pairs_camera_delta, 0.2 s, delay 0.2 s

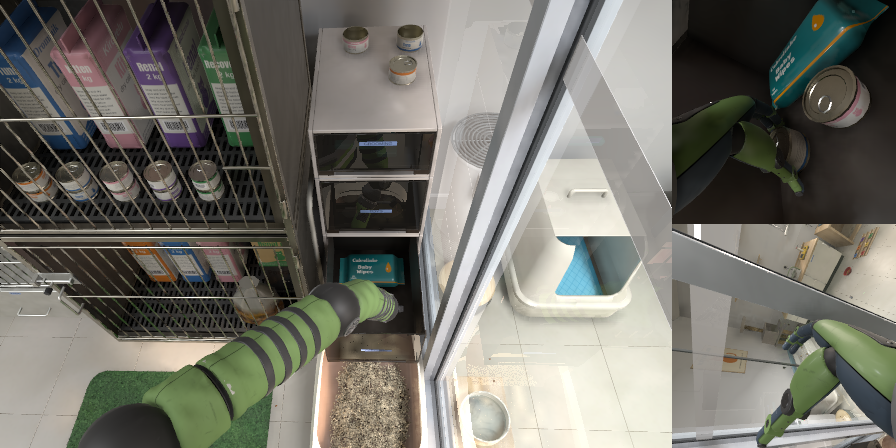R 170 340 312, 38 -81 44, 90 44 4, 118, tips 15 -28 141, 23 110 144, 6 110 144. L 36 279 1397, -36 62 69, 23 78 -58, 71, tips 15 1 147, 23 -86 145, 5 -83 145. Camera 1681, -6 -59 -81

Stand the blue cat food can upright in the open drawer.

R: position x=+0 y=+0 z=+0 rotation rx=-0.1 ry=+0.1 rz=+0.0 | L: position x=+0 y=+0 z=+0 rotation rx=+0.0 ry=+0.1 rz=+0.0 grip=-2 thumb thumb_x=+0 thumb_y=+1 thumb_z=+2 index index_x=+0 index_y=-1 index_z=+0 middle middle_x=+0 middle_y=-1 middle_z=+0
